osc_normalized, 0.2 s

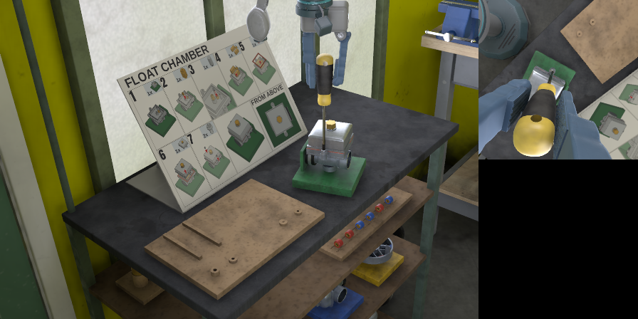R 539 155 254, -1 0 -100, 93 38 -1, 32. Base. Camera 39 1119 745, 50 -69 -52, -83 -55 -7

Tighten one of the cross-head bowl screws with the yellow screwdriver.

[0.000, -0.017, 0.000, 0.000, 0.001, -0.295, 1.00, 0.000, 0.000, 0.000]
